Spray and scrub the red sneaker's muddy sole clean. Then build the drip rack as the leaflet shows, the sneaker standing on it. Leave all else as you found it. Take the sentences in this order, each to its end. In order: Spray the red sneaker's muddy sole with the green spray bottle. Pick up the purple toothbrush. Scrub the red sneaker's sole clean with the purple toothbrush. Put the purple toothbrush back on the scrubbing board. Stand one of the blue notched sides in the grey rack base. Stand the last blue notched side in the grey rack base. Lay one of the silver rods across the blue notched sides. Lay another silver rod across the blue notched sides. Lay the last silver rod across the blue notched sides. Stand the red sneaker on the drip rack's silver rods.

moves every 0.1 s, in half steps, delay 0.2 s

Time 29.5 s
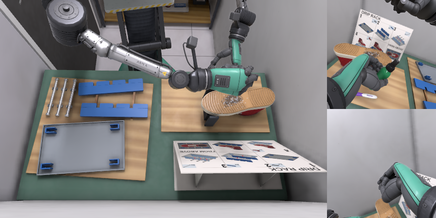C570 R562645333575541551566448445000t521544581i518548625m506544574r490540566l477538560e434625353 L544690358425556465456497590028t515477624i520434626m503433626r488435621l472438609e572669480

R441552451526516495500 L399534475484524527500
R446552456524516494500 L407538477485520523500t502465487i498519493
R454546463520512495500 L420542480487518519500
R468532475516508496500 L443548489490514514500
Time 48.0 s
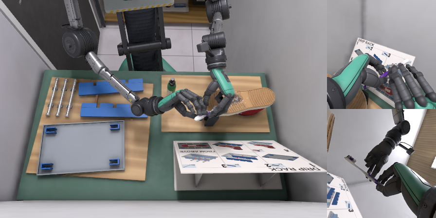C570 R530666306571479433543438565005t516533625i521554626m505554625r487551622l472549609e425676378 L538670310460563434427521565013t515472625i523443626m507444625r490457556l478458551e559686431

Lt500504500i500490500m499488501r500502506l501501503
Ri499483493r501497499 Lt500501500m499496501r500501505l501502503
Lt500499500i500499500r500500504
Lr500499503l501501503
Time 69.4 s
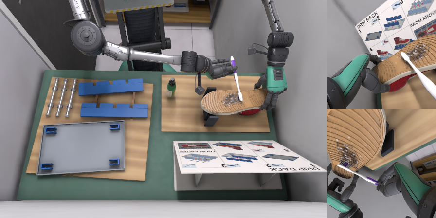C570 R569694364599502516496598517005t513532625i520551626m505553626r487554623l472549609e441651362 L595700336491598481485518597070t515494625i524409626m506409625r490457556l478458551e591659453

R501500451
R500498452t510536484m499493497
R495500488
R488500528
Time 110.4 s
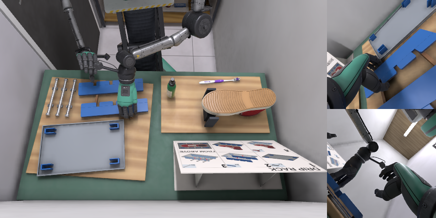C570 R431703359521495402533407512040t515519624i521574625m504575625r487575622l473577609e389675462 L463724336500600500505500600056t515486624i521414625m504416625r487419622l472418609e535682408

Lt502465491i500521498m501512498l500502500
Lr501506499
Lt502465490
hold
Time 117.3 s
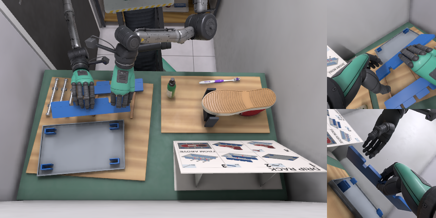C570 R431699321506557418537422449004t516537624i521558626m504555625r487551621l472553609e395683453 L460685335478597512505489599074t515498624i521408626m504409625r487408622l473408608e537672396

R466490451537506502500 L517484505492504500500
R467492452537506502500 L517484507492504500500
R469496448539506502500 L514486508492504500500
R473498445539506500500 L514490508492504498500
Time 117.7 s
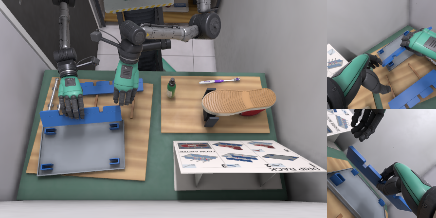C570 R424697312503577436535439429004t516537624i521558626m504555625r487551621l472553609e394687441 L464682336479598506508495600074t515498624i521408626m504409625r487408622l473408608e542672397

R481502439537506500500 L514498510492504498500
R491508433537506502500e508500388 L515504514492504500500
R501516426537504502500e516492380 L514512516492504500500
R509520422537504502500 L514516518492504500500
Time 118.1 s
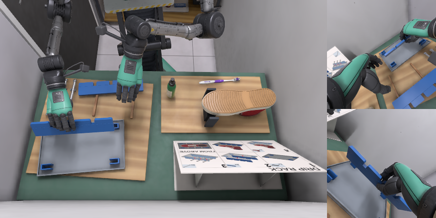C570 R419698302501590456532458415004t516537624i521558626m504555625r487551621l472553609e393688419 L467681337480598501511501599074t515498624i521408626m504409625r487408622l473408608e546673399

R512522418537506502500 L513518520492504500500
R511520420537506502500 L513518522492504500500
R510518426533504501500 L511518520492502500500
R509516438527504501500t499519492m500495498 L510516517492502500500
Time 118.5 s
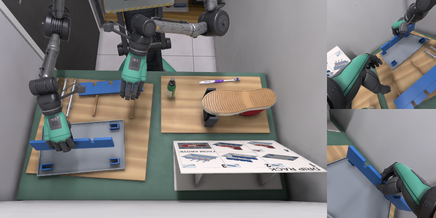C570 R421704286499598483529484406004t516537624i521558626m504555625r487551621l472553609e399682393 L470684341480598496514507599074t515498624i521408626m504409625r487408622l473408608e551676405

R508512456518504501500 L507510512
R505508472512502501500 L504506509498502499500
R504504486 L501502504
hold
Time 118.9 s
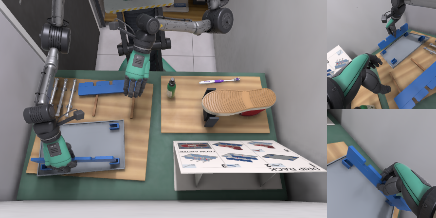C570 R423707275499600501526502404004t515537624i521558626m504555625r487551621l472553609e404673378 L471687344480598491515512598074t515498624i521408626m504409625r487408622l473408608e555677408

hold
hold
R499502502
R499506502498498501500
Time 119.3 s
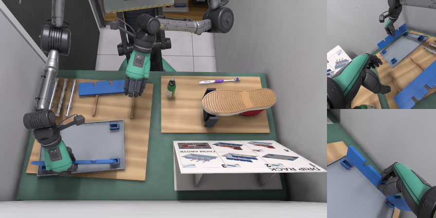C570 R423707274498600502526503404004t515537624i521558626m504555625r487551621l472553609e404673378 L471687344480598491515512598074t515498624i521408626m504409625r487408622l473408608e555677408

R499510502496494501500
R499514502493492502500
R499512502494494500500
R501508502496496501500
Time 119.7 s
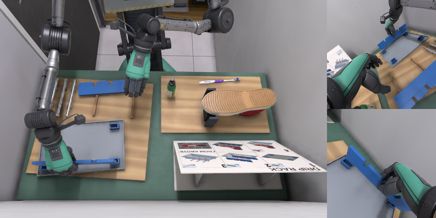C570 R423709274498600500529501404004t515537624i521558626m504555625r487551621l472553609e404674379 L471687344480598492515512598074t515498624i521408626m504409625r487408622l473408608e555677408

R501504502
R500500500500498500500
R500498500
hold
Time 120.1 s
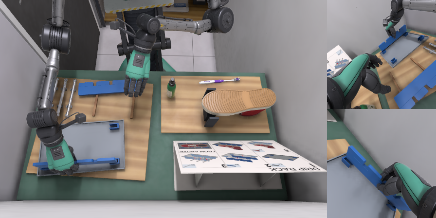C570 R423711275497600497531499405004t515537624i521558626m504555625r487551621l472553609e403675380 L471687344480598492515512598074t515498624i521408626m504409625r487408622l473408608e555677408

hold
R499500504
R500500506499498502500
hold
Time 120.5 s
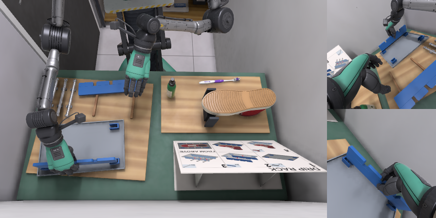C570 R423711275497600498532499405004t515537624i521558626m504555625r487551621l472553609e403675380 L471687344480598492515512598074t515498624i521408626m504409625r487408622l473408608e555677408

hold
R500500500
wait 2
R500502500
R500506500502500501500
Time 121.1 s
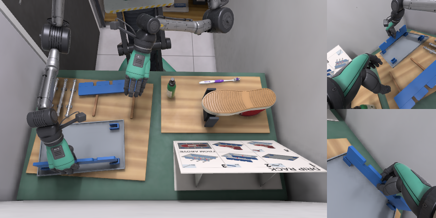C570 R423711275496600498533499406004t515537624i521558626m504555625r487551621l472553609e403675381 L471687344480598492515512598074t515498624i521408626m504409625r487408622l473408608e555677408

R502508501
R504508499
R504506499
R506504502
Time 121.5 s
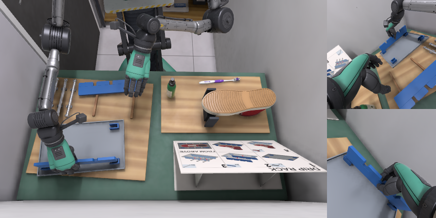C570 R423713275496600498533500405004t515537624i521558626m504555625r487551621l472553609e403675380 L471687344480598492515512598074t515498624i521408626m504409625r487408622l473408608e555677408

R504504501499500496500
R502508501500500494500
R498512501500500494500
R498514501
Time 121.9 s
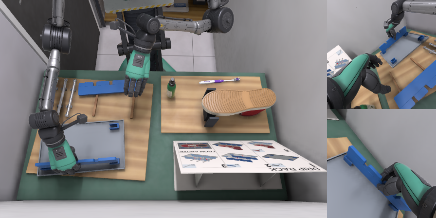C570 R423714275499600498532499405004t515537624i521558626m504555625r487551621l472553609e404675381 L471687344480598491515512598074t515498624i521408626m504409625r487408622l473408608e555677408

R498514501t499519493i500487495m501496498r501497499
hold
hold
R501510502t501527488i499483493m500494498r501496498
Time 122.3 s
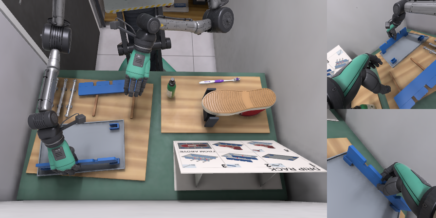C570 R423715275500600497532498405004t515537624i521558626m504555625r488551621l472553609e403676381 L471687344480598491515512598074t515498624i521408626m504409625r487408622l473408608e555677408

Rt501529487
R501514502i498482492
R501520502m501494497
R501522502
R501524502
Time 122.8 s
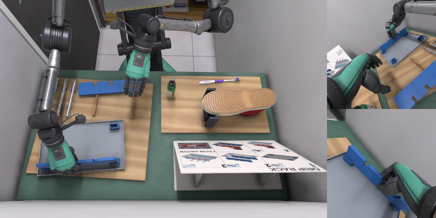C570 R423716275500600497532497405004t515537624i521558625m504554625r488551621l472553609e404676381 L471687344480598491515512598074t515498624i521408626m504409625r487408622l473408608e555677408

R501524502
R501526502
hold
hold
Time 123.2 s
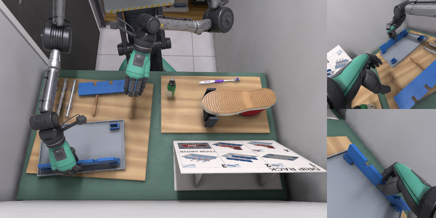C570 R423717275500600497532497405004t515537624i520557625m504555625r488551621l472553609e404676381 L471687345480598491515512598074t515498624i521408626m504409625r487408622l473408608e555677408

hold
R499510502
R498504501
R496502501
R495504503502500501500
R495508503
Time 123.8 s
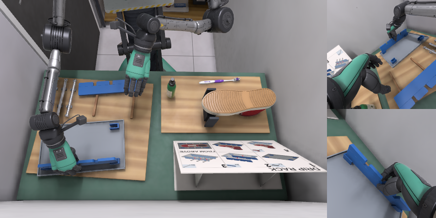C570 R423717275500600498532498405004t515537624i520558625m504555625r488551621l472553609e404676381 L471687344480598491515512598074t515498624i521408626m504409625r487408622l473408608e555677408

R496514501
R498520501
R498526501
R498532501
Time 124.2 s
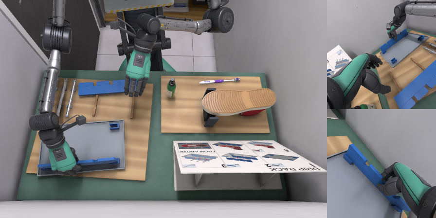C570 R423718275500600498532498405004t515537624i520558625m504555625r488551621l472553609e404676381 L472687344480598491515512598074t515498624i521408626m504409625r487408622l473408608e555677408

R498534501 L499502496500500500500
hold
hold
R497518503
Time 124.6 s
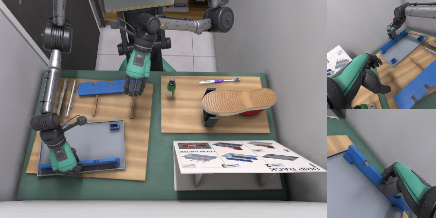C570 R423719275500600497533497405004t515537624i520558625m504555625r488551621l472553609e404676381 L472687345480598491515512598074t515498624i521408626m504409625r487408622l473408608e555677408

R497510503
Rt502529487m500494498
Rr500496498
hold
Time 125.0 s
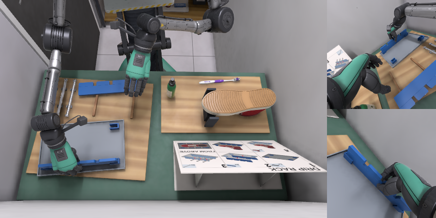C570 R423719275500600498533498405004t515537624i520558625m504555625r488551621l472553609e404676381 L471687344480598491515512598074t515498624i521408626m504409625r487408622l473408608e555677408

hold
R498518501501500502500
R498524501501500504500
R498528501502500507500
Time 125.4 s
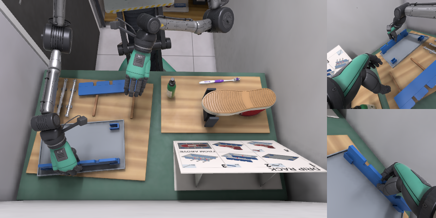C570 R423719275499600497533498405004t515537624i520558625m504555626r487551621l472553609e404676381 L472687344480598491515512598074t515498624i521408626m504409625r487408622l473408608e555677408

R498534501502500507500
R498532501
Rt504530486i500484494m500492496r501498499
hold
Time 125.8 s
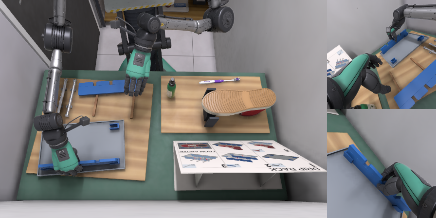C570 R423720275496600496533498406003t515537624i520558625m504554625r487551621l472553609e405676381 L472687345480598491515512598074t515498624i521408626m504409625r487408622l473408608e555677408

R497528503504500499500
R497518503505500495500
R495506503504500495500
R498504501503500497500
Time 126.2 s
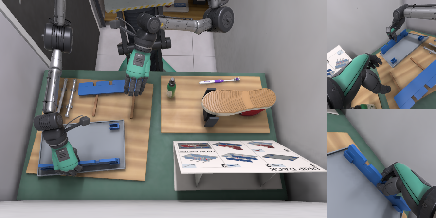C570 R423720275497600497533498405003t516538624i521558626m503555625r488551621l472553609e404676381 L472687345480598491515512598074t515498624i521408626m504409625r487408622l473408608e555677408

hold
hold
Rt502523490i499487495m501494497r500499499 Lt500499500i500501500m500501500r500501500l499499500
R498506501t500508498i500495499m500498499r500499500 Lt500496500
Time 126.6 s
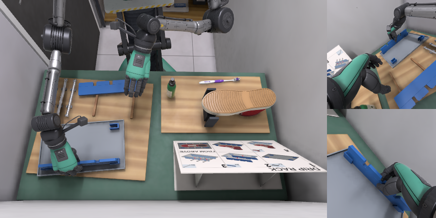C570 R423719275499600498533498406004t516538624i521558626m503555625r488551621l472553609e404676381 L471687344480598491515512598074t515498624i521408626m504409625r487408622l473408608e555677408

Rt500499500i500501500m500501500r500501500l500501500 L500500500t500499500
Rt500499500i500501500r500501500l500502500 Lt500497500i500501500m500501500
Rt500498500i500502500m500502500r500502500l500503500 Lt500501500
Rt500498500i500502500m500502500r500503500l500503500
Rt500494500i500505500m500507500r500508500l500506500
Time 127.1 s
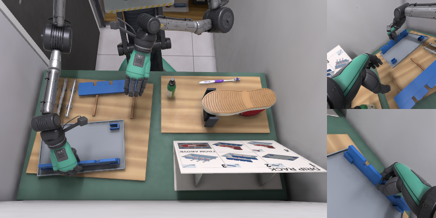C570 R423720275499600498533499405009t516535624i521561626m503557625r488553621l472556609e404676381 L472687344480598491515512598070t515495624i521410626m504410626r487409622l472407608e555677408

Rt499490500i500511499m500512500r500514500l499513500
Rt499486500i500514499m501513499r500519501l500519500
Ri500509500m501512500
Rt500493500l501509500
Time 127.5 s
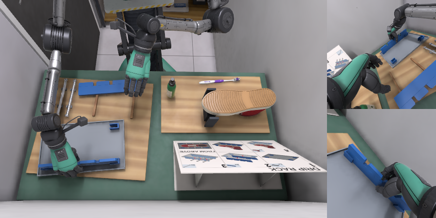C570 R422720275499600498533499405028t515526624i521571625m503567625r488567621l472568609e404676381 L471687344480598491515512598071t515496624i521410626m504410626r487409622l472407608e555677408

hold
hold
hold
hold
hold
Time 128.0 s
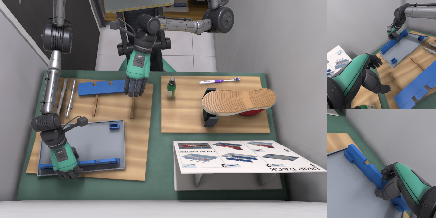C570 R422720275499600498533499405040t515519624i521574626m504574625r488575622l472577609e404676381 L471687344480598491515512598071t515496624i521410626m504410626r487409622l472407608e555677408

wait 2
R500498500
R500490500
R500480500
R501464502 L500500500
R503450505498500499500 L498504499
R505434512494498500500 L492510500506498502500e495498495
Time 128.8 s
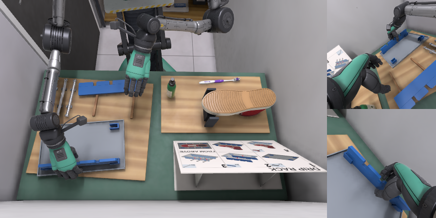C570 R422716275499600498533499405040t515519624i521574626m504574625r488575622l472577609e403676381 L471687344480598491515512598071t515496624i521410626m504410626r487409622l472407608e555677408

R507422521492494500500 L486518498510498503500
R510414532487490501500 L480528497514498504500
R516414542483488502500 L473538499517496505500
R524420550482486499500 L468546510516492500500
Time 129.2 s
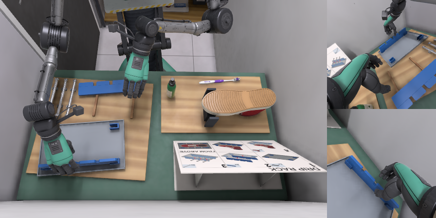C570 R424701279499600491536493407040t515519624i521574626m504574625r488575622l472577609e400677384 L469691344478598497514506599071t515496624i521410626m504410626r487409622l472407608e553677407

R528426555483482495500 L467550522512490495500
R533434563486476490500e488516536 L465556538506488487500
R537442568491474487500 L466560549499486479500
R538454566493474486500 L469558554496484476500
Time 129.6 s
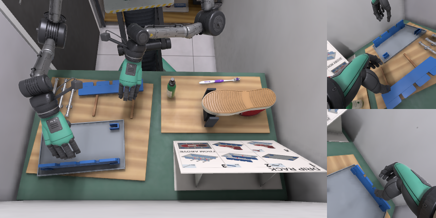C570 R430685289503598479547480414040t515519624i521574626m504574625r488575622l472577609e396680392 L462702348481598505507496600071t515496624i521410626m504410626r487409622l472407608e545680408

R534464557495478486500 L472550550496486478500
R526474540496484491500 L479536538496490482500
R518484526498488493500 L487524524497494489500
R509492513
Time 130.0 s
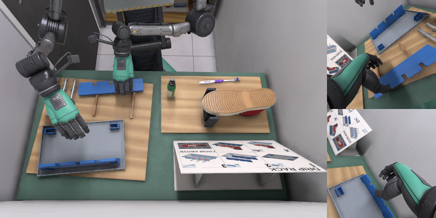C570 R437676301515596475557471423040t515519624i521574626m504574625r488575622l472577609e394682397 L457713358496600502497498600071t515496624i521410626m504410626r487409622l472407608e536683411

L499504504501500498500
hold
L500500500
hold
L500504500e504498495
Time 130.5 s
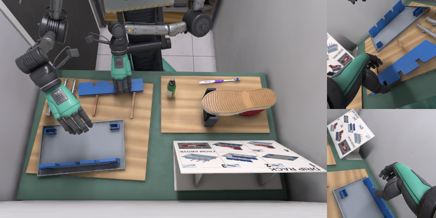C570 R438675303517595476559470425040t515519624i521574626m504574625r488575622l472577609e394682398 L456714359499600501496499600071t515496624i521410626m504410626r487409622l472407608e535684411

L500512500
L500522500
L500528500
L500532500500498500500
L500530500
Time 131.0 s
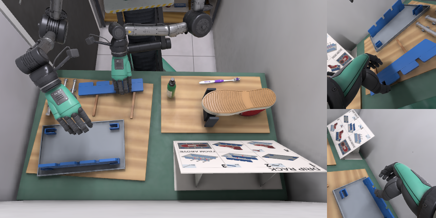C570 R438675303517596476559470425040t515519624i521574626m504574625r488575622l472577609e394683398 L456718359499600501496499600071t515496624i521410626m504410626r487409622l472407608e536684411

L500522500
L500512500
hold
hold
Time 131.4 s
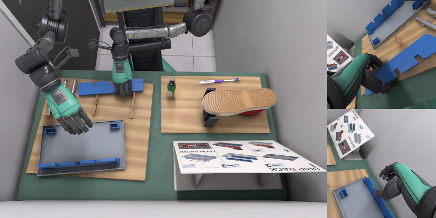C570 R438675303517595476559470425040t515519624i521574626m504574625r488575622l472577609e394683398 L456723359499600501495499600071t515496624i521410626m504410626r487409622l472407608e535685413

hold
Lt500496500i500504500m500505500r500505500l501504501
L500500500
Lt500496500i500504500m500505500r500505500l500505501
Lt500496500i500504500m500505500r500505500l500506500
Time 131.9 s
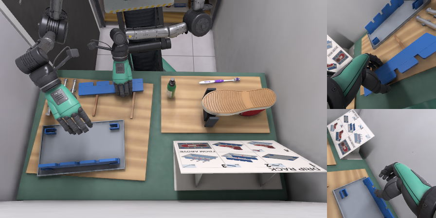C570 R438675303517596476559470425040t515519624i521574626m504574625r488575622l472577609e394683398 L456723359499600501495499600066t515494624i521413626m504414626r487413622l473411609e535685413

Lt500496500i500504500m500505500r500505500
Lt500496500i500504500m500505500r500505500l500504500
Lt500501500i500504500m500501500r500505500l500505500
Lt500501500i500505500r500505500l500505500
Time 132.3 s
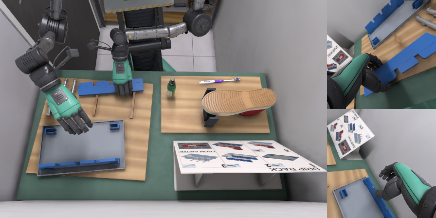C570 R438675303517596476559470425040t515519624i521574626m504574625r488575622l472577609e394683398 L456724359499600501495499600058t515491625i521417626m504418626r487419622l473417609e535685413

Lt500494500i500502500m500502500l500503500
Lt501478498i500508499m500506499r500502500
Lt502464493i500514498m501509498r500503499
Lt502462491i500517497m501510497r501505499
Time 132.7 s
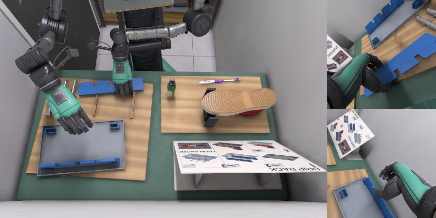C570 R438675303517596476559470425040t515519624i521574626m504574625r488575622l472577609e394683398 L456724359499600501495499600056t515490625i521419626m504420626r487421622l473421609e535685413

Lt502462491i499520497m501513497l500501500
Ll500503500
Lm500513497
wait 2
L499492502
